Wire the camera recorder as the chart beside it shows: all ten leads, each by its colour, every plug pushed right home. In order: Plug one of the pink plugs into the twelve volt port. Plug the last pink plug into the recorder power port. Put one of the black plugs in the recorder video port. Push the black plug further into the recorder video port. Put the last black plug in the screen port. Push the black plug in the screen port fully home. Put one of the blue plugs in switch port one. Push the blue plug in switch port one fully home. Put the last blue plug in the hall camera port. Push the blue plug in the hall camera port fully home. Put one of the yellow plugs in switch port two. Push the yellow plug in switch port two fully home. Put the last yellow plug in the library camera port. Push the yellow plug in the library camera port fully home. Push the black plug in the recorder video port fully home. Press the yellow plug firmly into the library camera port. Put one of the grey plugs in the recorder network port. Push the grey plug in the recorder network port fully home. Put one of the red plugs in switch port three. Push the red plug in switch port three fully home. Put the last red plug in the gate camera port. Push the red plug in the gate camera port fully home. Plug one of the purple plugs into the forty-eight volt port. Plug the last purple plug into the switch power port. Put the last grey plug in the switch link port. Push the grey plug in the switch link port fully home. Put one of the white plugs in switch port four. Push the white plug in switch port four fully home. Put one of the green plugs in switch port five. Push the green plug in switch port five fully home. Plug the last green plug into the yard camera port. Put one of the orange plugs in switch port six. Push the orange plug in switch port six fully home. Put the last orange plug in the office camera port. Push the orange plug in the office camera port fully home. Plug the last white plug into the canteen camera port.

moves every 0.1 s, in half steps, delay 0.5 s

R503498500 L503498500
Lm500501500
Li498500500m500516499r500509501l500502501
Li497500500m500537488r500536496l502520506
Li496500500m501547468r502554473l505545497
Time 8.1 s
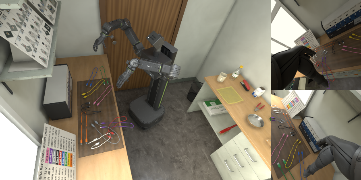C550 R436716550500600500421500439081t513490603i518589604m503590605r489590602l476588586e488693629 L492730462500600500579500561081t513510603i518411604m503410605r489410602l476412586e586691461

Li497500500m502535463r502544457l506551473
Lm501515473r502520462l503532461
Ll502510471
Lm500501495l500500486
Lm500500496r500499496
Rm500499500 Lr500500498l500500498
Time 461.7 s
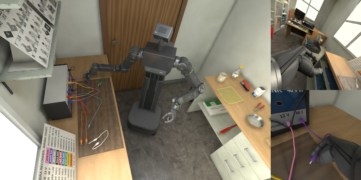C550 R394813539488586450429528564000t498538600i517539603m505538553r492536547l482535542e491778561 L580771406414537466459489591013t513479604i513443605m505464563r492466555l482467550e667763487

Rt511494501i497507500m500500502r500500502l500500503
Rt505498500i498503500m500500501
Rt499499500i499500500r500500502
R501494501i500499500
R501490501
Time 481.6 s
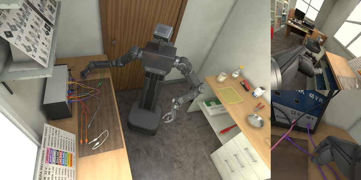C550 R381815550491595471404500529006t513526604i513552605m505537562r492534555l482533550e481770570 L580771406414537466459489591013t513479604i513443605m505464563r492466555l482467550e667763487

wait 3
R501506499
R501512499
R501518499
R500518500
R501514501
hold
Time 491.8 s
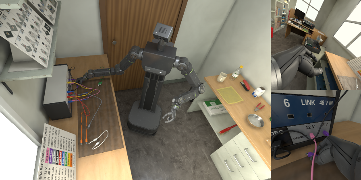C550 R372817524470577443412500547001t512529604i514549605m506537561r492534554l482533548e479776551 L580771406414537466459489591013t513479604i513443605m505464563r492466555l482467550e667763487

Rm500500497r500500498l500500498
hold
R503496506m500500498r500500498l500501498
R508492512
R515488522m500501498r500501498
R520486532500502500500
R526482543500506500500
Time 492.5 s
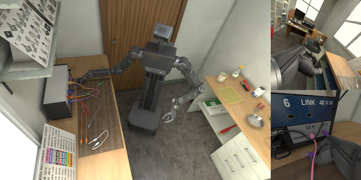C550 R372817524470577443412500547001t512529604i513549605m506537555r492534550l482533545e479776551 L580771406414537466459489591013t513479604i513443605m505464563r492466555l482467550e667763487

R528476550500510500500
R530468551499516501500
R527456551499522501500
R521446546500530500500
R512438540500538500500
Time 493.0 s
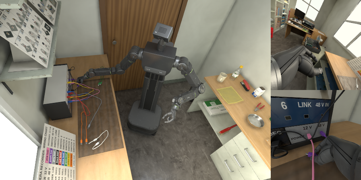C550 R374815528469577444412500548002t512529604i513549605m506538553r492535548l482534543e483776554 L580771406414537466459489591013t513479604i513443605m505464563r492466555l482467550e667763487

R503436532500544500500
R497438527500548500500
R491440522500552500500
R487444515501552501500
R482450508501552501500
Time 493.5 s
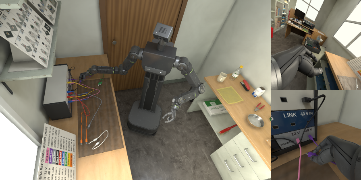C550 R379808537462576448419500559002t512529604i513549605m506538553r492535548l482534543e489779555 L580771406414537466459489591013t513479604i513443605m505464563r492466555l482467550e667763487

R477460501500550500500e458486427
R473468494500548500500e453480433
R473476494500542500500
R478482494501534501500
R486486495501522501500
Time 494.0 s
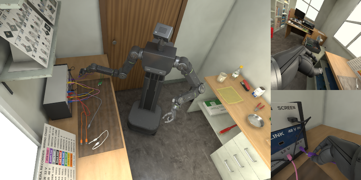C550 R377796542447576463443500582002t512529604i513549605m506538553r492535548l482534543e488781543 L580771406414537466459489591013t513479604i513443605m505464563r492466555l482467550e667763487

hold
R497496500500506500500
hold
hold
hold
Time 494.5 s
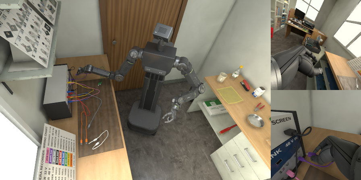C550 R372791542439576480469500595002t512529604i513549605m506538553r492535548l482534543e480778531 L580771406414537466459489591013t513479604i513443605m505464563r492466555l482467550e667763487

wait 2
R497498500500504500500
R492500500501508499500
R483500498500512497500
R474500496500516497500
R470500494500514497500
R470498494501512499500
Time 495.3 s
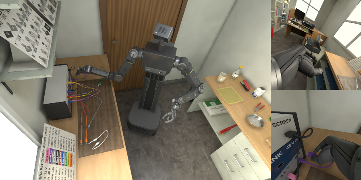C550 R371790541438576483473500596002t512529604i513549605m506538553r492535548l482534543e478776528 L580771406414537466459489591013t513479604i513443605m505464563r492466555l482467550e667763487

R474498496
R477496496500504500500
R483496498
R489498498
hold
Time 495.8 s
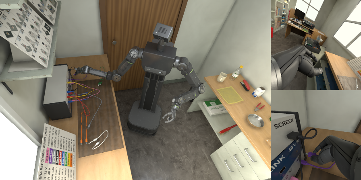C550 R367791541438577488480500598002t512529604i513549605m506538553r492535548l482534543e473773526 L580771406414537466459489591013t513479604i513443605m505464563r492466555l482467550e667763487

hold
hold
R501498501
hold
hold
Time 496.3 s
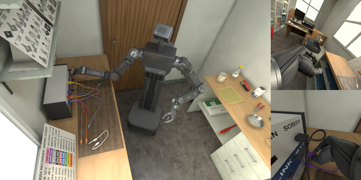C550 R362791540438578490484500599002t512529604i513549605m506538553r492535548l482534543e469769525 L580771406414537466459489591013t513479604i513443605m505464563r492466555l482467550e667763487

hold
R500498500
R500496500500502497500
R499494499501502496500
R497492497501504496500
R500492494
R501490493500502497500
R503492494
R501492496
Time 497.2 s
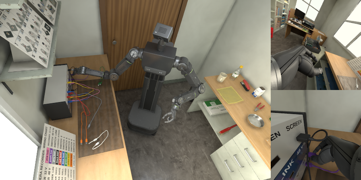C550 R362790540438578490484500599002t512529604i513549605m506538553r492535548l482534543e468769525 L580771406414537466459489591013t513479604i513443605m505464563r492466555l482467550e667763487

hold
hold
hold
hold
hold
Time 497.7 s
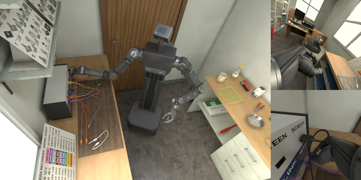C550 R361789538440579491486500599002t512529604i513549605m506538553r492535548l482534543e466767523 L580771406414537466459489591013t513479604i513443605m505464563r492466555l482467550e667763487

hold
R503496500
hold
hold
R500498500
R497498500
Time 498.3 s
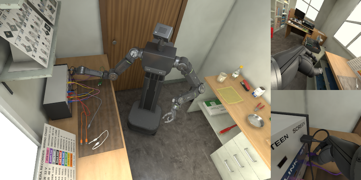C550 R361789538440579491485500599002t512529604i513549605m506538553r492535548l482534543e466767523 L580771406414537466459489591013t513479604i513443605m505464563r492466555l482467550e667763487

R494498500
R493498499
R494498497
R494500497
hold
hold
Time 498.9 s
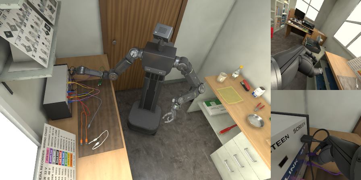C550 R361789538440579491485500599002t512529604i513549605m506538553r492535548l482534543e466767523 L580771406414537466459489591013t513479604i513443605m505464563r492466555l482467550e667763487

hold
hold
hold
R500500500499500510500
R501500501495500520500
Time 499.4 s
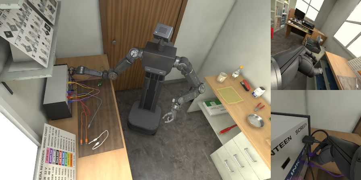C550 R360788538440579491485500599001t511530604i513549605m506538553r492535548l482534543e465766523 L580771406414537466459489591013t513479604i513443605m505464563r492466555l482467550e667763487

R504502501494500527500
R503502503493500529500
R504502501494500522500
hold
R501500501499500507500
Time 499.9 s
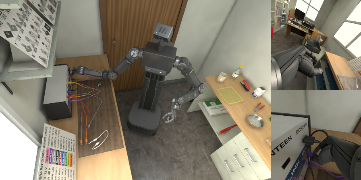C550 R360788538439579491485500599001t511530604i513549605m506538553r492535548l482534543e465766523 L580771406414537466459489591013t513479604i513443605m505464563r492466555l482467550e667763487

hold
R506498503
R509498502
R510498504
R510500504
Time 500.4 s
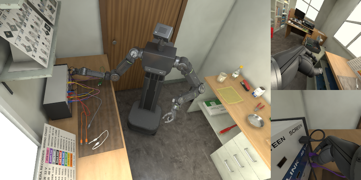C550 R360789538428568488485501599001t511530604i513549605m506538553r492535548l482534543e470771524 L580771406414537466459489591013t513479604i513443605m505464563r492466555l482467550e667763487

R509502508
R506506511
R501510514
R498510514
R499508510
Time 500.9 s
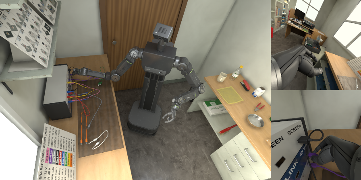C550 R361789538427567489485501599002t512530604i513549605m506538553r492535548l482534543e472771524 L580771406414537466459489591013t513479604i513443605m505464563r492466555l482467550e667763487

hold
hold
hold
hold
hold
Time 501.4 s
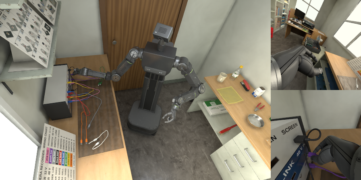C550 R362790539427567489485501599002t512530604i513549605m506538553r492535548l482534543e472772525 L580771406414537466459489591013t513479604i513443605m505464563r492466555l482467550e667763487

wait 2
R503496497
R504496493
R505494486
R508494483
R507492480
R509492478
R507492477
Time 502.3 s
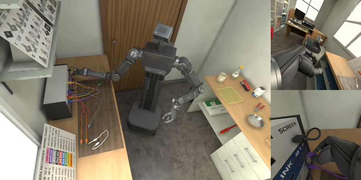C550 R362791540427567489485501599002t512530604i513549605m506538553r492535548l482534543e472772525 L580771406414537466459489591013t513479604i513443605m505464563r492466555l482467550e667763487

R507492477
R507492477
R506492481
R505494488
hold
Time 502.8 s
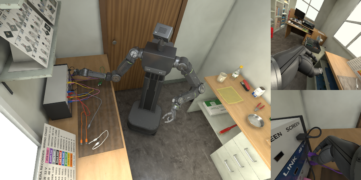C550 R363790536427567489485501599002t512530604i513549605m506538553r492535548l482534543e473772523 L580771406414537466459489591013t513479604i513443605m505464563r492466555l482467550e667763487

hold
R502498504499500499500
R500498508500500497500
R498498517500500494500
R496498523502498491500
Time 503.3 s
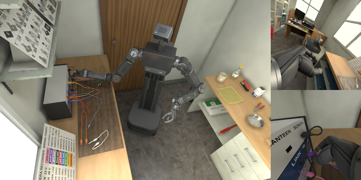C550 R364789532427567489485501599002t512530604i513549605m506538553r492535548l482534543e474772521 L580771406414537466459489591013t513479604i513443605m505464563r492466555l482467550e667763487

R493498529502498489500
R494498530502498489500
R496498526502500491500
R498500520503500494500
R499500513501500496500
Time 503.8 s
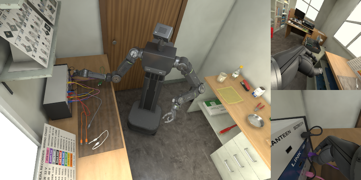C550 R363789533428568488485501599002t512530604i513549605m506538553r492535548l482534543e473772521 L580771406414537466459489591013t513479604i513443605m505464563r492466555l482467550e667763487

hold
hold
hold
hold
hold
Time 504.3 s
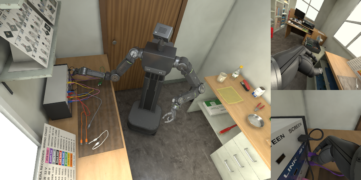C550 R362789538432573489485501599002t512530604i513549605m506538553r492535548l482534543e471771523 L580771406414537466459489591013t513479604i513443605m505464563r492466555l482467550e667763487

hold
R501496501503500497500
R500496500503500494500
hold
R497498500
R496498499
R493498499
R493498499
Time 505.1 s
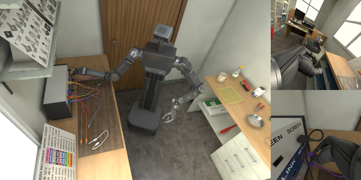C550 R362789538434574490485500599002t512530604i513549605m506538553r492535548l482534543e470770523 L580771406414537466459489591013t513479604i513443605m505464563r492466555l482467550e667763487

R493498499
R494498497
hold
R497498497
hold
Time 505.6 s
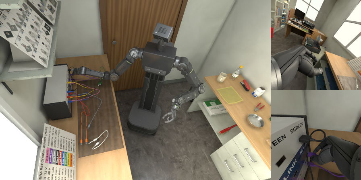C550 R361789538435575490485500599002t512530604i513549605m506538553r492535548l482534543e468769523 L580771406414537466459489591013t513479604i513443605m505464563r492466555l482467550e667763487

hold
hold
hold
hold
hold
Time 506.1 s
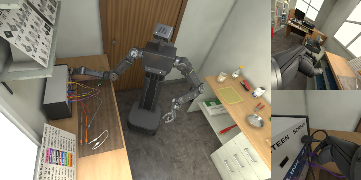C550 R360789538435575490485500599001t512530604i513549605m506538553r492535548l482534543e467768523 L580771406414537466459489591013t513479604i513443605m505464563r492466555l482467550e667763487

hold
hold
hold
hold
hold
